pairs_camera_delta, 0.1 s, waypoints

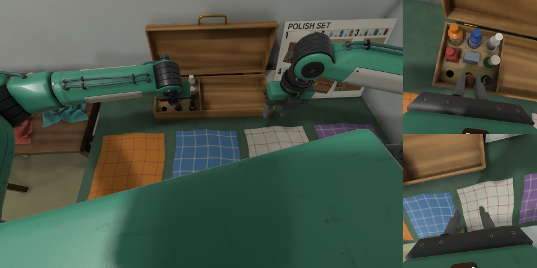R 233 -68 550, 0 46 89, 100 -4 2, 45. L -95 -137 665, -3 5 100, 100 -5 3, 21. Base. Head -15 62. Camera 1408, 0 -47 -88

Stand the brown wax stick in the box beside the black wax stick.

R: position x=-1 y=+0 z=+0 rotation rx=+0.1 ry=+0.0 rz=+0.1 | L: position x=+0 y=+2 z=+4 rotation rx=-0.2 ry=+0.6 rz=+0.1 grip=-20 | head pan=+0.0 tilt=-0.2
